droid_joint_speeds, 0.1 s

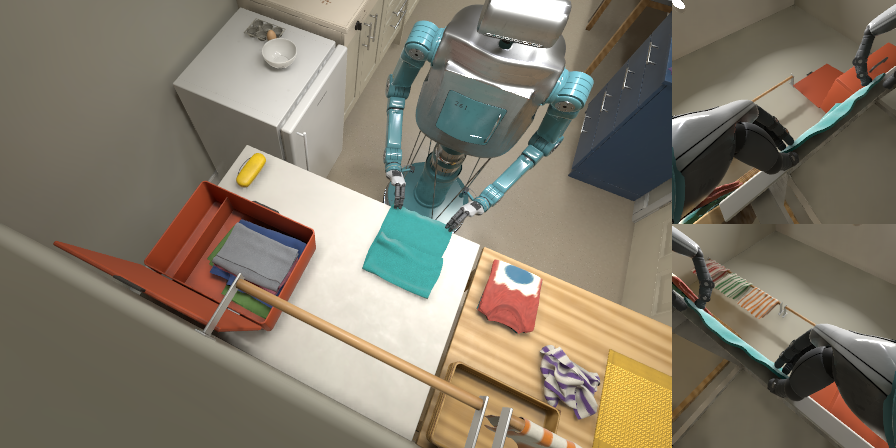R joints -11 14 -21 92 2 27 4, 426 -106 0, 80 35 -49, 45 21 87, 19, tips 15 28 124, 21 62 126, 4 63 126. L joints -12 13 -21 92 2 27 3, 424 104 0, 80 -35 -50, -45 20 -87, 14, tips 15 -32 124, 21 -60 126, 4 -62 126. Torso joints 317. Base. Camera 1129 -52 1278, -38 -17 -91, -44 90 2

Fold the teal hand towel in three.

[0.00, 0.00, 0.00, 0.01, 0.01, 0.02, 0.02, 0.90, 0.000, 0.012, 0.000, 0.000, -0.027, -0.004, 0.000, -0.015, -0.003, 0.01, 0.00, 0.00, 0.00, 0.00, 0.04, 0.00, 0.96, 0.002, -0.009, -0.002, 0.000, 0.010, 0.000, 0.000, 0.011, -0.001, 0.000, 0.000, 0.000, 0.00]
